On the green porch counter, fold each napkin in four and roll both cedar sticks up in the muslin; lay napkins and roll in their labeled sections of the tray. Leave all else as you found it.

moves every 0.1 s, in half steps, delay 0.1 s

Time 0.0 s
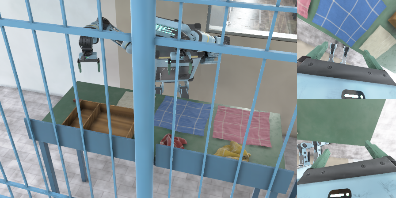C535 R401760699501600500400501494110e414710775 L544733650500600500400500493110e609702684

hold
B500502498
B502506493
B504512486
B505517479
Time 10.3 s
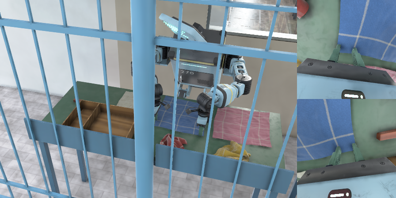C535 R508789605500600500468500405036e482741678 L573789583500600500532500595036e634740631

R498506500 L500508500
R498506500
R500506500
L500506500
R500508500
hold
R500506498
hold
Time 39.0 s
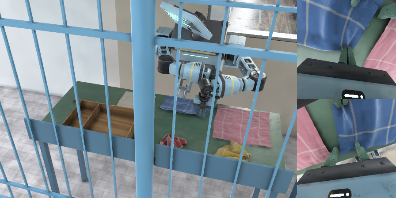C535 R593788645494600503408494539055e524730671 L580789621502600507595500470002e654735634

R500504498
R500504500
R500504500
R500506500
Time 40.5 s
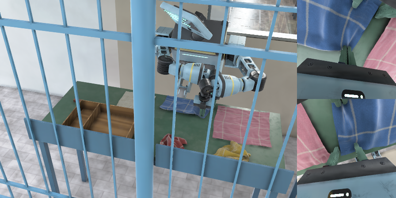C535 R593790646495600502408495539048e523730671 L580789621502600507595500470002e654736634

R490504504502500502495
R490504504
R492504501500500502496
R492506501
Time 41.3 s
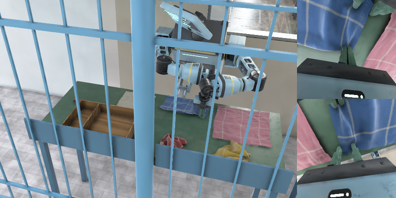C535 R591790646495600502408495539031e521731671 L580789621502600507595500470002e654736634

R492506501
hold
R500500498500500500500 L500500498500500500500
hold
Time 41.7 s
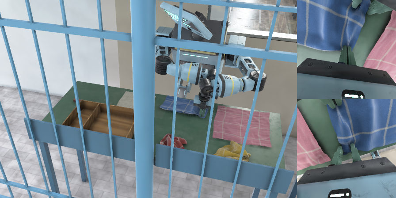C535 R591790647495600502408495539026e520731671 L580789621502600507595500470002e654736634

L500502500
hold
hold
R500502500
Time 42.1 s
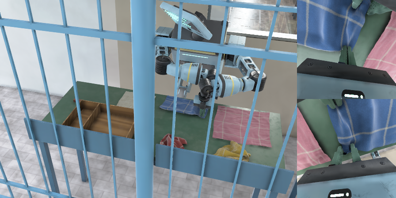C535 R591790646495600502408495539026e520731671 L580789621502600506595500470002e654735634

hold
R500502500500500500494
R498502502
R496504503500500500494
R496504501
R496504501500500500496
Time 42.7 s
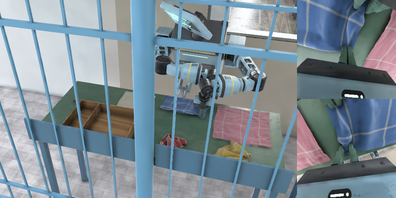C535 R590790647495600502408495539016e520731671 L580789621502600507595500470002e654735634

R494502503
R494504503500500500493
R492504503500500500494
R492502503
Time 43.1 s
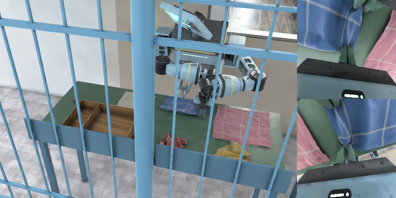C535 R589790647495600502408495539008e519731671 L580789621502600507595500470002e654735634

R494502503
R496504501
hold
hold
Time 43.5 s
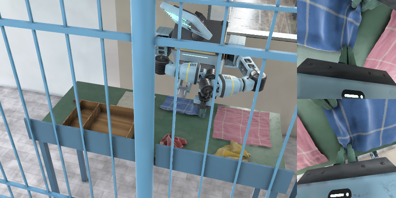C535 R588790647495600502408495539008e517731671 L580789621502600507595500470002e654735634

hold
R494492503500500498500 L494490501
R488480504 L488478504500500498500
R486472504499500496500 L485472504
R486470504 L485472504500500498500
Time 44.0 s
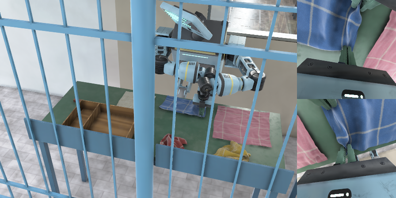C535 R587787648497600502408496539008e515730671 L578786621503600506595499470002e652734633

R485470504500500498500 L483470505500500498500
R483470507499500496500 L481470507499500496500
R477470510499500496500 L477470510
R475470510499500496500 L473470510498500498500
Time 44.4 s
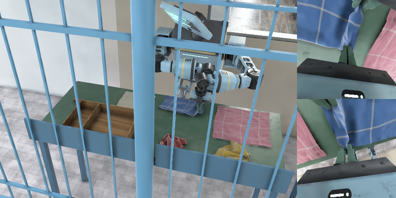C535 R583780649499600501408499539008e510727672 L574780622505600506595497470002e648731633

R473470508497500496500 L471470511498500498500
R469470511497500496500 L467470511499500496500
R465472512499500496500 L463472512499500496500
R463476512499500496500e455486513 L462476514e460476504
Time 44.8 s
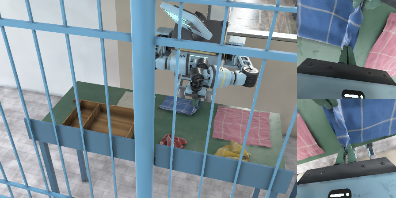C535 R577774651502600500408502539008e502724673 L567773625507600505595495470002e641728633

R464478514499500494500e452486516 L460480514499500496500e459478507
R462482514 L458480515
R460488514499500496500 L456486515499500496500
R460490514499500496500 L458490515
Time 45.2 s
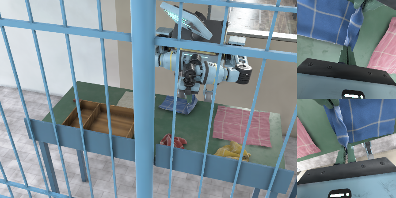C535 R569770654506600499408506539008e493722676 L559769628509599505595493470002e631724634

R462496514499500496500 L460496514498500498500
R464500514499500496500 L462500514498500498500
R466502513499500496500 L464504514
R467504511499500496500 L465506512500500498500
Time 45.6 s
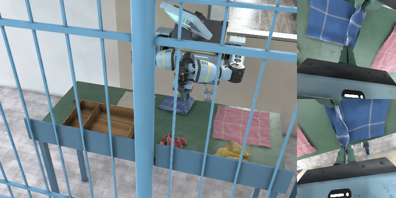C535 R560769657509600498408509539008e483723681 L550768631511599504595491470002e621723636

R471508511497500496500 L467506511499500496500
R473510510 L469508511
R473510510500500498500 L473512510498500498500
R477510508500500498500 L477512508
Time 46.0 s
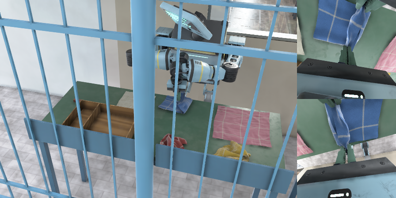C535 R554770659511599497409512539008e475725685 L543770633513599503595489470002e613723638

R486508504500500498500 L485508504
hold
hold
hold
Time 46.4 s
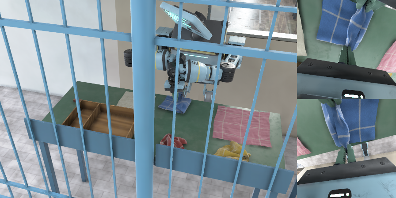C535 R551772660513599497409513539008e472727687 L540771634513599502595488470002e609724639

hold
R490506504500500498500 L490506504500500498500
R483512507 L481510507e475500510
R477516508500500498500 L475516510500500498500e474498512
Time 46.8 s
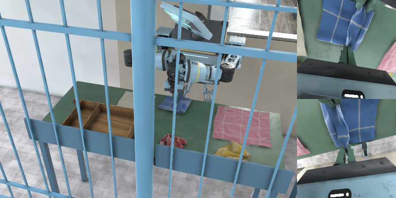C535 R550773661513599496409514539008e471727688 L539772634514599502595488470002e609724640

R477518508499500496500 L475518510500500498500
R475522508 L473520510
R475528508 L471524511
R475530510e481510519 L473528510
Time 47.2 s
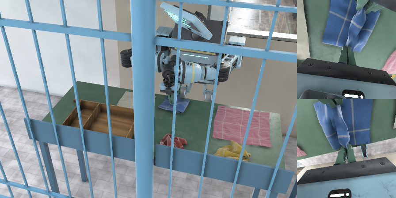C535 R545777662515599496409516539008e466731692 L533776636515599502595487470002e603725643

R477530510 L475530510
R481528507 L477528508
R483530507 L479528507
R485528504 L483526507
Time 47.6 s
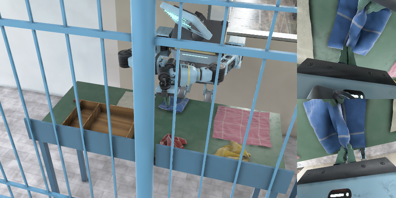C535 R541783664515599496409516539008e461734696 L528782638515599502595487470002e597729646

R488524504 L486522504
R494514501 L494514503
R498504500
L500500500
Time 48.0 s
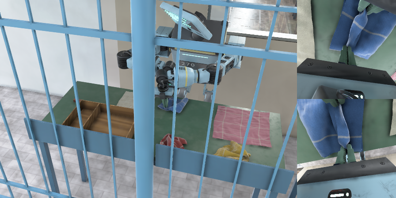C535 R538787664515599496409516539008e459737698 L526786639515599502595487470002e594731647

hold
hold
R496498501498500500509 L496498501500500500511
R494494501498500500517 L494494501500500500518
R494488501 L494488501
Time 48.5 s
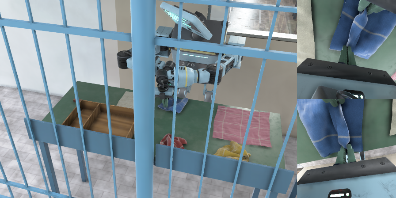C535 R538787665515599496409516539014e459736699 L526786639515599502595487470004e594731648

R496484501500500500503 L494484501500500500505
R496478501 L496482501
R498474500501500504500 L498480502500502502500
R500476500501500508500 L502480500503502506500
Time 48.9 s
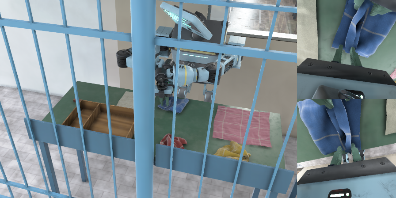C535 R537784665515599495409516539028e458735699 L524783639515599502595487470024e593730648

R504480499502498510500 L506480497503502508500
R506484497502498510500 L508484497504502510500
R508486497502498512500 L510486496504502510500
R512488496502498512500 L512490496503502508500
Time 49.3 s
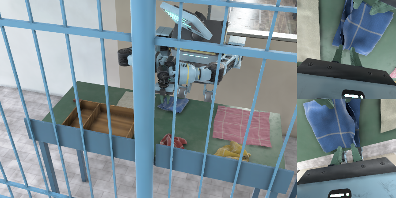C535 R538779665509600496408510538028e461731696 L525779639509599504595492468024e596728646

R514490496502498510500 L514492496503502508500
R514494498501500508500 L514496496503500508500e526498484
R512496498499500506500e520484485 L512496498503500506500e528496487
R508498499 L508498499
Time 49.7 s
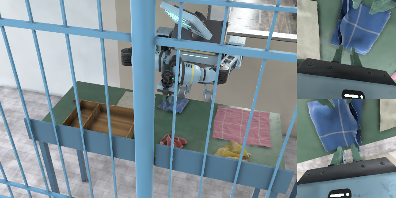C535 R540777664501600497407502537028e467728691 L528777638503600506595499467024e602728642

R502498498500500502500
L500502500
hold
R500500502500500500491 L500500500500500502493
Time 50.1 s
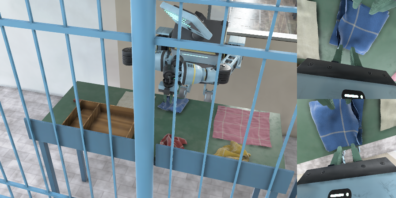C535 R541777664499600497407500537028e468726690 L529777638502600507594500467024e604728642

R500508502501500504500 L502508500501500504500
R502518500501500506489 L504516501501500508492
R502522500503500508500 L504520501503500508500
R500520502504500510490 L502520502504500510492
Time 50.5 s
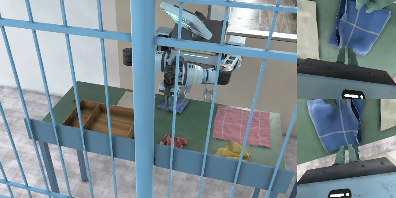C535 R541779664497600498407498537010e469727689 L529778638499600507594503467008e606730641

R498520502502498510500 L499520504504500510500
R496522503501498508500 L499518504504500510500
R493524505503500506500 L495518507
R487524508 L489516506
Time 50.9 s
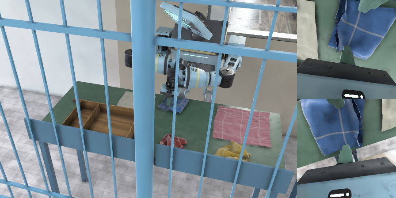C535 R541783664490600499407491536000e472728687 L529783639493599510594510467000e610734639

R481518509 L481514509
R477510510 L477510510
R475506510 L473504510
R471504511 L471502511
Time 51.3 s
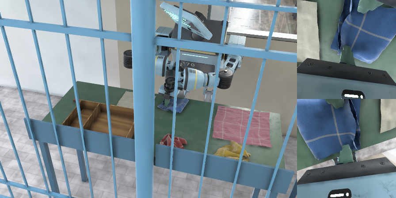C535 R537787666489599500407490536000e469730689 L526786641492599510594511467000e607735640

R469502511 L470502513
R470502513 L468504513
R472504513 L469504511e470494517
R474504512 L471502511
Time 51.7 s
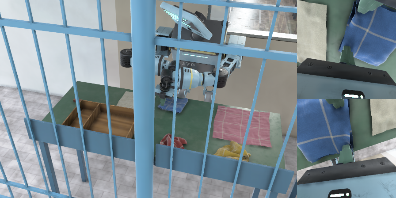C535 R531788668489599500407490536000e464731694 L519786643492599510594511467000e600736644

R477502510 L479500509
R483498507e488492514 L485500508
R489492506 L492494503
R492486503 L494488503
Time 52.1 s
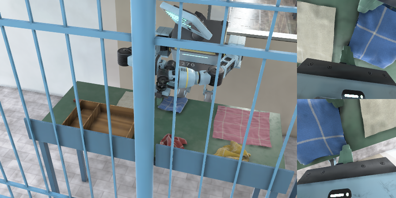C535 R526788670489599500407490536000e460731698 L514786645492599510594511467000e596735646

R494480503 L496482503
R496478503 L498480502
R498484502 L500486502
hold
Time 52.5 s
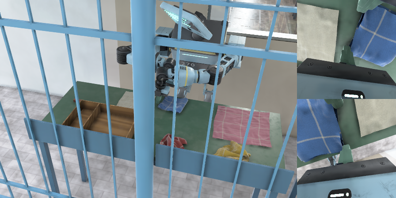C535 R525784671489599500407490536000e459728699 L514783646492599510594511467000e595733647

hold
hold
R502474498499498494510 L511478492495494497510
R501450496498494490500 L522454486491486491500
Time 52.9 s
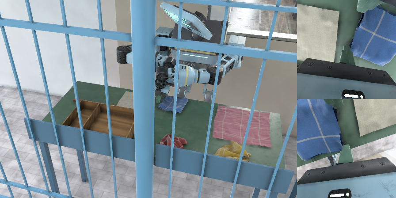C535 R525783671489599500407490536000e458728699 L514782646492599510594510468000e595733647

R499442494500492488500 L528446485488482490500
R499448494500492488500 L530452485490480489500
R499458492498492490500 L532462483493478493500
R498468490499490494503 L534470483497478494503e522474488
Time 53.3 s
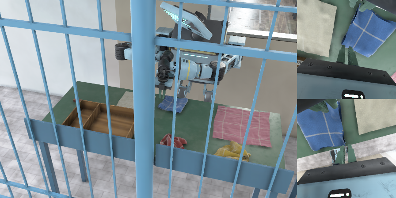C535 R525771670498600499405499531010e456724703 L520771643498600501598502481010e597726646

R498474486498490498500e500484502 L534474483499474496500e526474488
R498476484496490501500 L536476482501472496500e530482487
R498476484496488501500 L537476480502470498500
R495476483496488501505 L539476478502468498505
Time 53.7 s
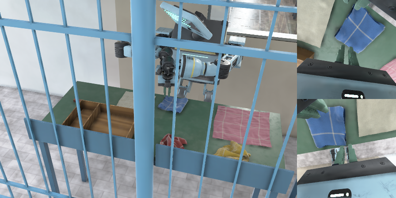C535 R524765667500600497403501523013e456721704 L528765639501600501600499501013e603721643

R495476479496488501500 L541478477502468498500
R494476477494488501500 L543476475502466498500
R494476475494488501500 L544476473502464498500
R494476473494486501504 L544476473502464498504
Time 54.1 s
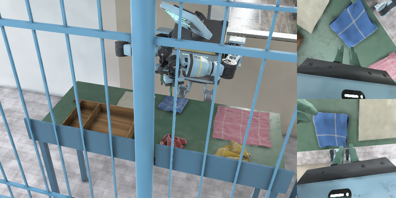C535 R523760662500600493401501514018e456719703 L537760634502600502597498526018e610719640

R493478469494486499500 L546480471501464496500
R493480467494486499503 L546480471501464496503e535488490
R492482465496486501500 L546482469502464498500e541484492
R492484465496486501500 L546484469502464498500
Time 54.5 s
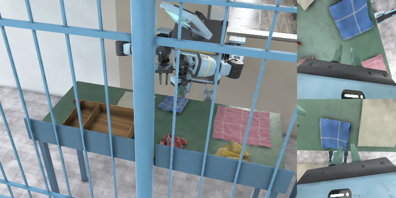C535 R522755656502599489400502503025e457718703 L547756628503600504586495551025e618717637

R492486463494488501500 L548486468502464498500
R492486461494488501504 L544486469502464498504
R492490463494488501500 L544488469502466498500
R492492463494488501500 L542490469502468498500
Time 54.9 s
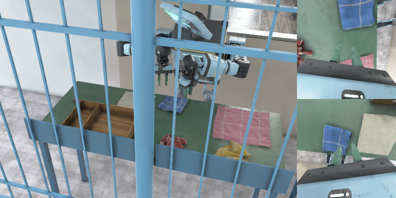C535 R520752647502599486400501494029e459718701 L557753621503600506569494572029e627715636

R494492460496488501500 L540492469502470498500
R494494460496488501504 L538494470502472498504e528486500
R492496463496490501500 L538496470502472498500e526484500
R494496464496490501500 L534496472502474498500e524492500
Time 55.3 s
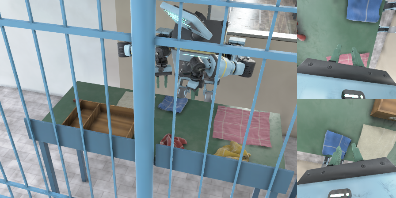C535 R519751639503599483401501485033e461718698 L565751614503600508551492585033e634714635

R494496464496490501500 L534496472502476498500e520496499
R492498465496492501503 L532498475502476498503
R494498464496492501500 L532498475500476498500
R495500468496492499500 L529500475500480498500
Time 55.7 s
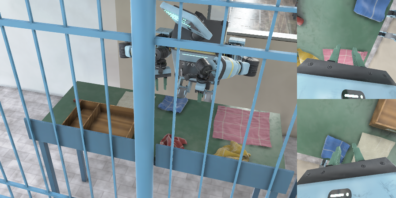C535 R517750631504598481402500478036e463718696 L573750609503600509534490594036e639713635

R497500480 L518500483500488500500
hold
hold
hold
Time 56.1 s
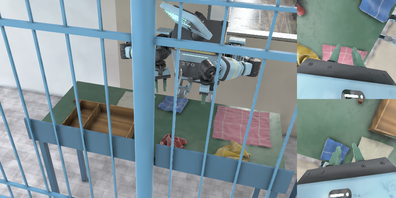C535 R517750628506598480403500475036e464719695 L576750606502600510527490596036e641713635

hold
B500502500
B500505500
B500509500
B500512501
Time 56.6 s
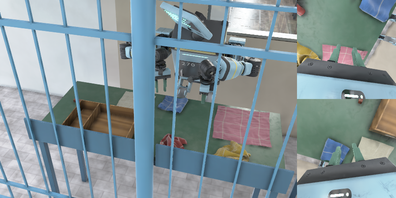C535 R518750628506598480403500475036e465719694 L576750606502600509527490596036e642713635

B500516501
B500519500
B500523500
B500526501
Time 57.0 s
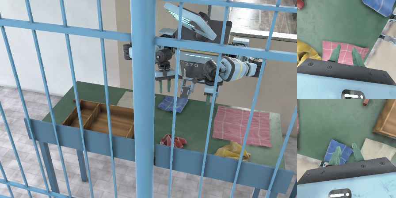C535 R524750626506598480403500475036e472719692 L583750604502600509527490596036e649713633

B499528501
B499530501
B500532501
B500534501
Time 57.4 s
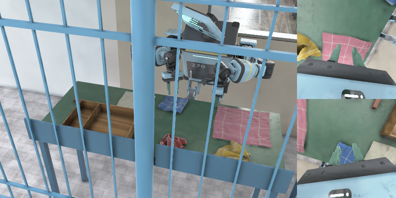C535 R536750622506598480403500475036e483719689 L595750600502600509527490596036e660713629

B500536501
B500538501
B500539501
B499539501
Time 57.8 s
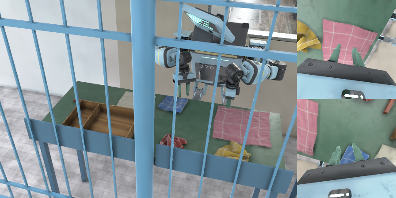C535 R551750617506598480403500475036e498719683 L610750596502600509526490596036e676713625

B499539501
B500539501
B500538501
B500537501
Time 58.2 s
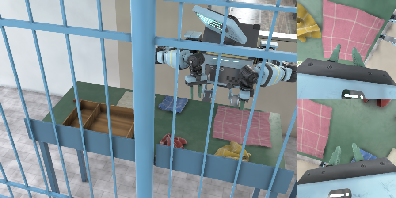C535 R568750612506598480403500474036e515719678 L627750591502600509526490596036e692713620

B500536501
B499535501
B499533501
B500531501
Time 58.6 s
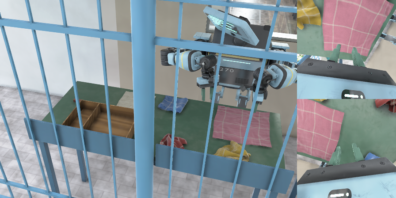C535 R583750607506598480403500474036e530719673 L642750586502600510526490596036e708713616

B500529501
B500526501
B500523501
B500520500
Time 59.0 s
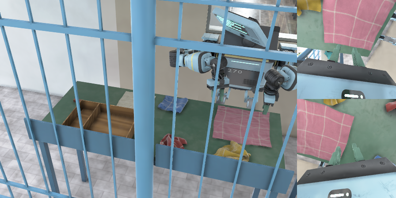C535 R596750604506598480403500474036e542719669 L655750583502600510525490596036e720713613

B500517500
B500514500
B500510501
B500506500
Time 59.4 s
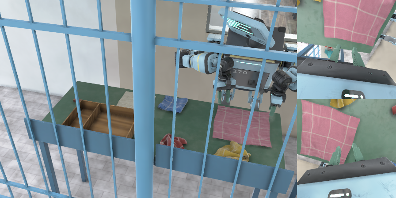C535 R604750601506598480404500474036e550719667 L663750580502600510525490596036e728713610

hold
hold
hold
hold
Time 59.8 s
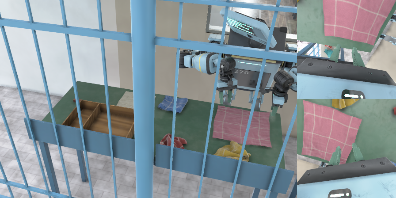C535 R605750601506598480404500474036e551719667 L664750580502600510525490596036e729713610

hold
R497500494502492502500 L499502494
R492502487505482503500 L498502488498500500500
R491506483505476503500 L498506484
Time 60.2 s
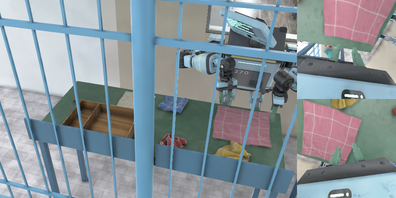C535 R605750601506598480404500472036e551719666 L664750580502600509525490596036e729713610

R491508481505476503500 L499508482498500500500
R491510479505474505500 L497510482
R491512479505472505500 L497512480498500500500
R488518478505472505500 L497518478
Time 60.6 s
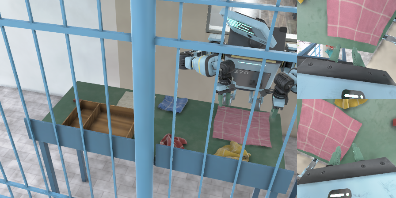C535 R603752597506599485411499454036e554719664 L663752576502600508525492596036e727714610

R486522474505470505500 L496524476496502501500
R485526472507468505500 L496528476
R485528472507466507500 L496532476
R485532472507464507500 L496534474498500500500
